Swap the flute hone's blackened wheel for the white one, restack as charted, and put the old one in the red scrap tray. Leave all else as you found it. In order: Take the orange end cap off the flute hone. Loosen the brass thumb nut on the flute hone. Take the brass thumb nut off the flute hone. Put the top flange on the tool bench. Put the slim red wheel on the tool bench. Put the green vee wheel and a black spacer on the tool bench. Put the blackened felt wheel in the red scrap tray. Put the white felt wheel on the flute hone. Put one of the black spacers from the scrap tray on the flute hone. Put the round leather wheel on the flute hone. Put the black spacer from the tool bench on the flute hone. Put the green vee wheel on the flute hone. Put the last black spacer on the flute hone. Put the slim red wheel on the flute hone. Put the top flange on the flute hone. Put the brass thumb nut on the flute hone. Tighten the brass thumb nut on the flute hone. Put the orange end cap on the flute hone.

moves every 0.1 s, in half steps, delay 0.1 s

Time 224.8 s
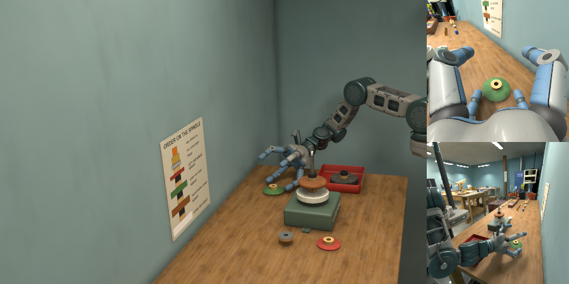C519 R543670638424524440470569566125t500426658i574500657m500570657r429500658e627607662

Rm500505500
Rm500504500
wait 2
R495488497509500487500
R488480495519500475500
R487478489524498472500
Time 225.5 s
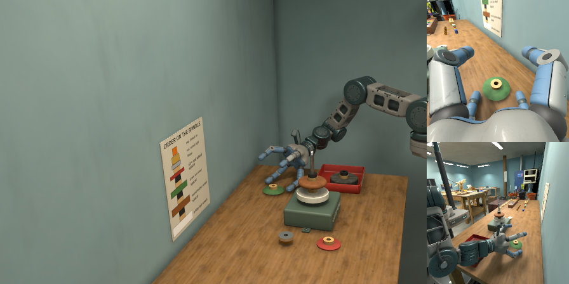C519 R542669638424528441472568568132t500426658i574500657m500577657r424500658e627603661

R487484491522500472500
R488488493522500472500
R489490490522500472500
R489492490523500474500
R488492493521500474500
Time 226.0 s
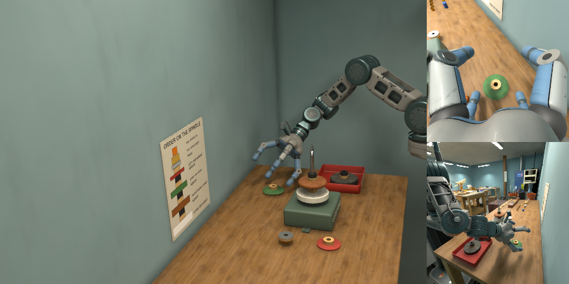C519 R539666636436558449488558581132t500426658i574500657m500577657r424500658e624583649

R488494493520500473500
R489496490522500472500
R489498490523500474500
R490498492523500474500
R490500492522500472500
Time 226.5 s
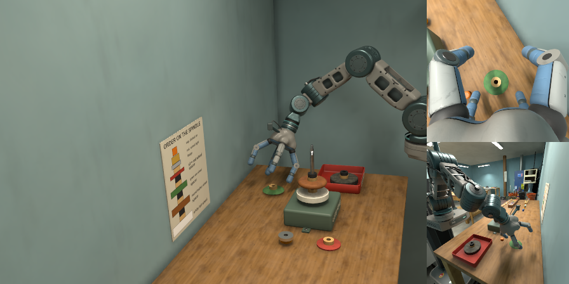C519 R537666634453580463501543590132t500426658i574500657m500577657r424500658e620574636

R490500492522500472500
R492502492523500474500
R492504494521500474500
R492504494520500473500
R492506494522500472500
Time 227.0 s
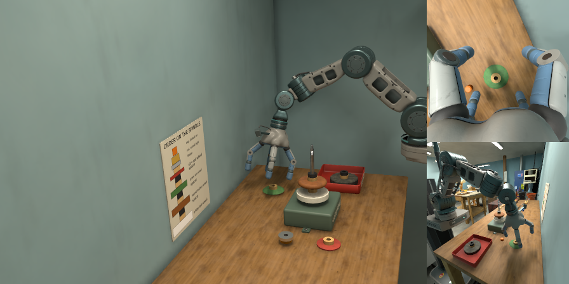C519 R536666633472594478508525597132t500426658i574500657m500577657r424500658e612573625

R492506494523500474500
R494506493521500476500
R497504497513500485500
hold
hold
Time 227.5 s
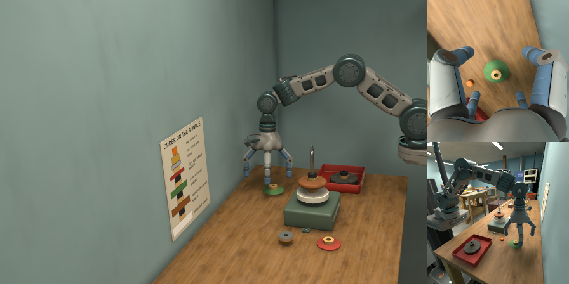C519 R534668631495600496512505599132t500426658i574500657m500577657r424500658e602577615

R500500500502500500500
hold
hold
R500498502500476500500t500505500i494500500m500493500r506500500
R500496502500452500500t500511500i488500500m500487500r512500500
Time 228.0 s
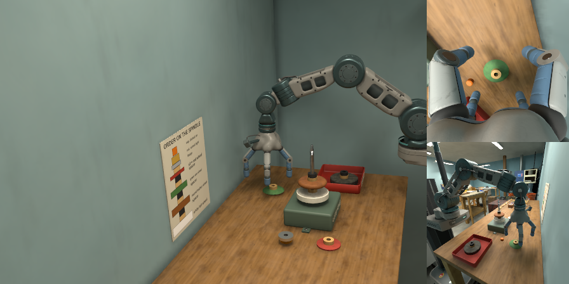C519 R534668632496600497512503599132t500426658i575500657m500577657r424500658e602577615

R502494501501436498500t500511500i488500500
R504494501501428498500t500511500i488500500m500488500r511500500
R505494503502422500500t500511500i488500500m500488500r511500500
R505494503502420500500t500511500i488500500m500488500r512500500
R507496502502422500500t500512500i488500500m500488500r512500500e506508509
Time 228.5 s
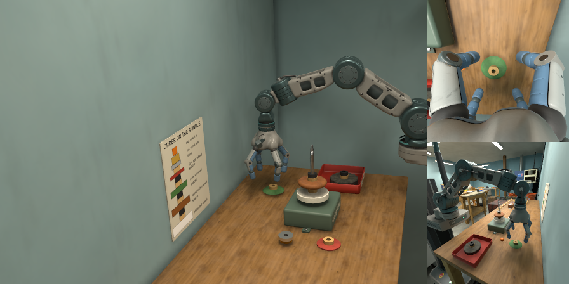C519 R535666632499600496462503592105t500439658i561500658m500563657r436500658e602579616

R507498502502422500500t500512500i488500500m500488500r512500500
R509498504502422500500t500512500i488500500m500488500r512500500
R509500504502420500500t500513500i488500500m500488500r512500500
R507502502500420500500t500513500i487500500m500488500r513500500
R507504504500422500500t500506500i489500500m500488500r513500500
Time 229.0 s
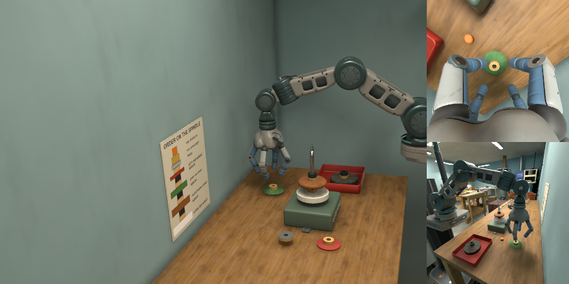C519 R537666633501600498407501536066t500459658i542500658m500544657r455500658e604580617

R507504502502422501500t500505500i494500500m500495500r506500500
R506504501502420501500i496500500m500495500r506500500
R506506501502420501500t500505499i496500499m500497499r504500499
R505508503500424502500t500501500i499500500m500497500r503500500
R502506501500438500500
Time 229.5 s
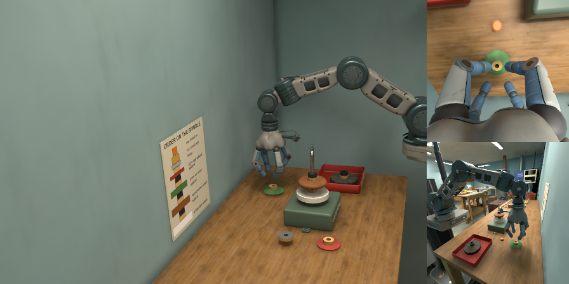C519 R539667634501600500407500464046t500469658i532500658m500533657r467500658e606580618

R500504502500456500500t500499500
R500502500500476500500
hold
hold
hold
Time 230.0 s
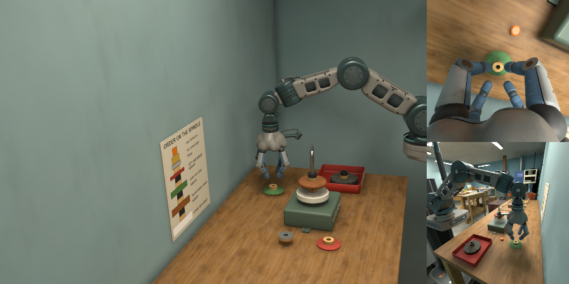C519 R539668634500600500425500434044t500469658i531500658m500532657r468500658e606580619

R500524500e499514504
R500546500
R500556500
R500550498
R501532498
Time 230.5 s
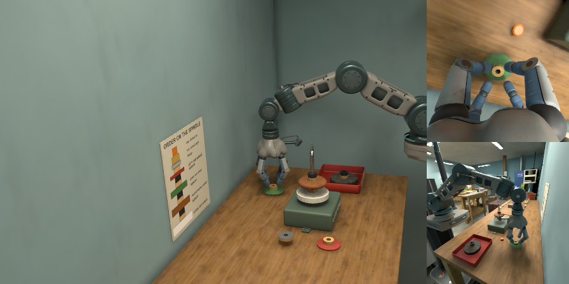C519 R539676634501600500425500434044t500469658i531500658m500532657r468500658e605584619

hold
hold
hold
Rt500506500i494500500m500494500r507500500
Rt500512500i488500500m500488500r513500500
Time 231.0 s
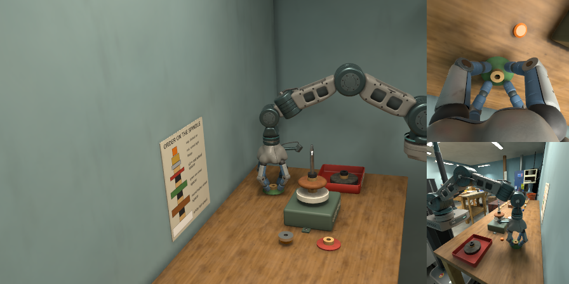C519 R540680634500600500425500434044t500469658i531500658m500531657r469500658e604585619

Rt500512500i488500500m500488500r513500500
Rt500502500i497500500m500497500r503500499
R500502500t500502497i492500495m500495496r509500495
R500502500500500500500
Rt500508497i488500495m500489495r511500496
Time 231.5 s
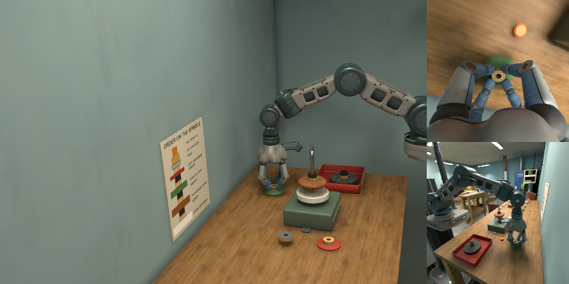C519 R539680634500600500425500434027t500477657i524500657m500523657r478500657e604585619

Rt500508498i488500496m500489496
R500500500t500508498i487500496m500488496r511500496
Rt500509497i485500495m500486495r512500495
Ri485500494
hold
Re495492495
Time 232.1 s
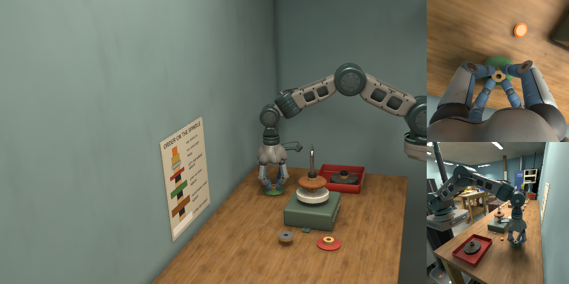C519 R539680634500600500425500434025t500479657i523500658m500523657r479500657e604585619

Re489484490
Re486480485
Re486482483
Re486484483
Rt500509496i485500493m500485493r513500494e488486482
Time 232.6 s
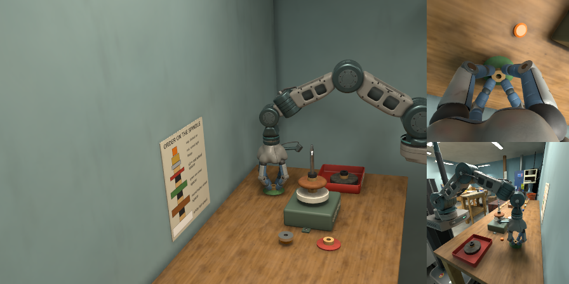C519 R539680634500600500425500434025t500479657i523500658m500523657r479500657e601582617

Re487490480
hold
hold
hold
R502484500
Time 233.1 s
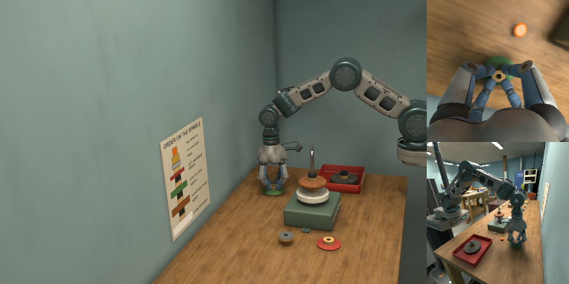C519 R539680633500600500425500434024t500479657i523500658m500523657r479500657e599579613

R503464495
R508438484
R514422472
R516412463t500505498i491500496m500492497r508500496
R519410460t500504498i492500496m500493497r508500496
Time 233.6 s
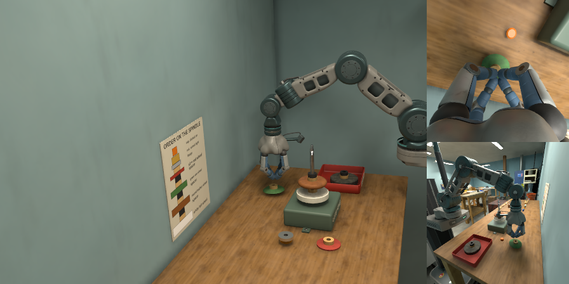C519 R541668630500600500425500434006t500487654i512500653m500512653r489500653e604573611

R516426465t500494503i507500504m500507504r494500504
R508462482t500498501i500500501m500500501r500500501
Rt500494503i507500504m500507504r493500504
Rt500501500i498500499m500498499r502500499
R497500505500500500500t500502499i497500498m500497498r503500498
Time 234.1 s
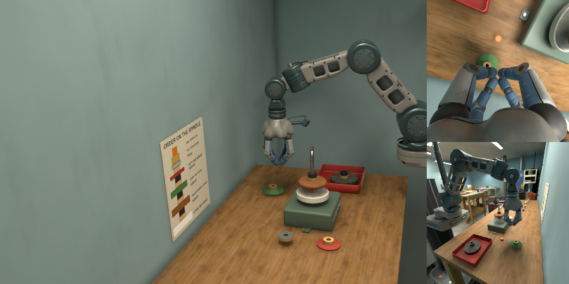C519 R544653624500600500425500434011t500484655i513500655m500514655r487500655e610565606

R490498517t500498499i502500499m500501499r498500499
R481510531t500489501i513500502m500512502r487500502
R476544539t500484502i519500503m500518503r481500503
R478572536t500487502r484500503
R485570522
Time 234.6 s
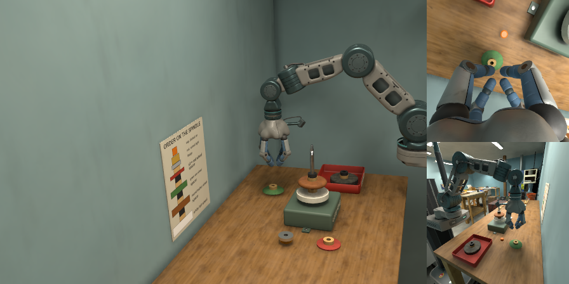C519 R541657629500600500425500434028t500475656i523500656m500522656r478500656e606570609

R492550510i504500501
R499524502
hold
R500500500
hold
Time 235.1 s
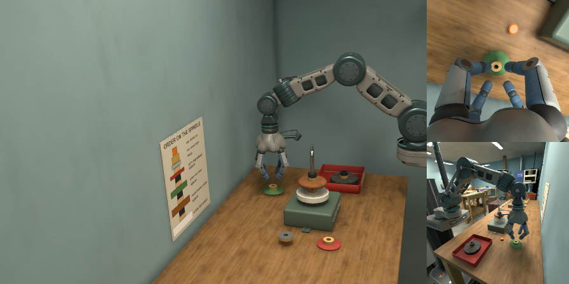C519 R539668633500600500425500434043t500469657i532500657m500531657r469500658e602575612

hold
R501524504
R503548505
R504556507
R503550503
